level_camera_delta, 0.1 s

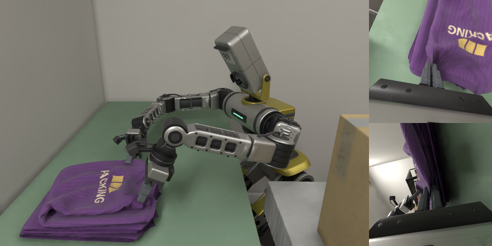R -204 511 881, -9 31 -95, 3 95 31, 6. L -124 481 651, -45 89 -4, -10 0 99, 4. Base. Camera 1371, -1 38 92, 100 2 0

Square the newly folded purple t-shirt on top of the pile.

R500496499500500500499 L500500497500500500497 B500500500
